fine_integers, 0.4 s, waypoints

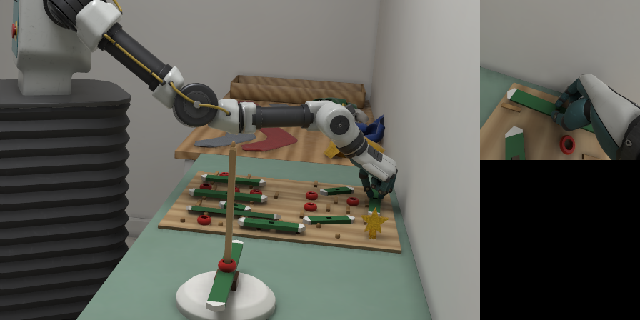R 676 -433 30, 20 27 -94, 80 -60 1, 3, tips 15 32 124, 16 57 125, 6 44 67, -10 41 58, -21 39 53. Base. Camera -220 -1680 513, 38 88 -27, 92 -38 5
67613,-43278,2968,-26442,-13270,-4603,292,1521,3248,12369,1601,5670,12505,645,4412,6669,-956,4064,5849,-2094,3923,5344,0,0,0

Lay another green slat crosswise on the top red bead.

67128,-43740,8933,-26576,-13029,-4630,0,1532,3799,12215,1672,5035,12279,645,4412,6369,-968,4102,5777,-2093,4023,5244,1,-2,3
